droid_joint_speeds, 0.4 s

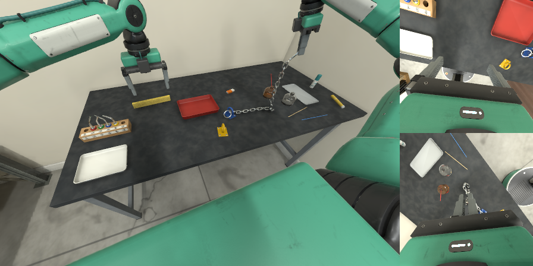R joints 132 66 -117 74 89 -115 -53, 540 -638 343, -15 -23 -96, -82 58 -1, 9. L joints 106 12 -89 80 105 -97 69, 605 -24 275, 0 0 -100, 0 -100 0, 110. Torso joints 566. Camera 127 -31 552, 59 -23 -77, -37 -93 0

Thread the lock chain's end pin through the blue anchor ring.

[-0.15, 0.25, -0.04, 0.59, 0.23, 0.29, 1.00, 1.00, 0.00, 0.00, 0.00, 0.00, 0.00, 0.00, 0.00, 0.00, 0.000]
